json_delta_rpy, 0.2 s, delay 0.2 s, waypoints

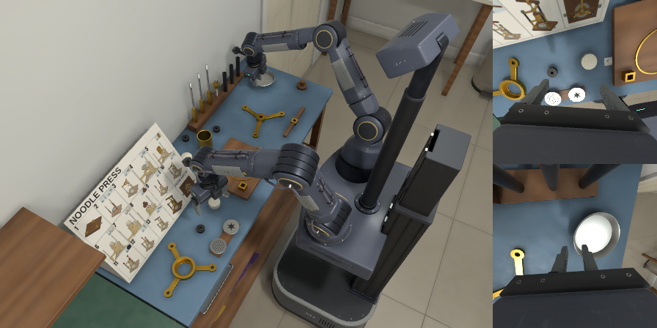R 583 -326 856, -1 -20 -98, 0 -98 20, 26. L 419 300 906, 0 -1 -100, -30 -96 1, 100. Base. Camera -28 857 2077, 29 -51 -81, -87 -48 -1

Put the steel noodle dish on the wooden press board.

{"right": {"position": {"x": 5.8, "y": 0.8, "z": -2.4}, "rotation": {"roll": -0.4, "pitch": -0.3, "yaw": 0.0}}, "left": {"position": {"x": -4.3, "y": 55.1, "z": -15.6}, "rotation": {"roll": 0.3, "pitch": 0.1, "yaw": -3.3}}, "base": {"forward": -0.3, "left": -0.1, "turn_left": 0.0}}
